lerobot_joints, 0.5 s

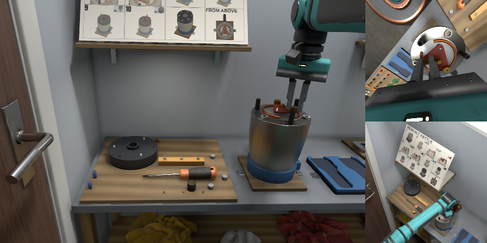R joints -8 -19 112 0 87 22, 458 58 225, 0 0 -100, 23 97 0, 16. Base. Camera -226 185 451, 89 22 -41, 25 -97 3
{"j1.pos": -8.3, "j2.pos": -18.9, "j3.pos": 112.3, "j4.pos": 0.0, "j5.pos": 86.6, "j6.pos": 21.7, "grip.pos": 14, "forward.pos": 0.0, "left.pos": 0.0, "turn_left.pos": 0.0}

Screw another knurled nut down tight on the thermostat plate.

{"j1.pos": -8.3, "j2.pos": -18.9, "j3.pos": 112.4, "j4.pos": 0.1, "j5.pos": 86.5, "j6.pos": 89.1, "grip.pos": 8, "forward.pos": -0.1, "left.pos": 0.0, "turn_left.pos": 0.0}
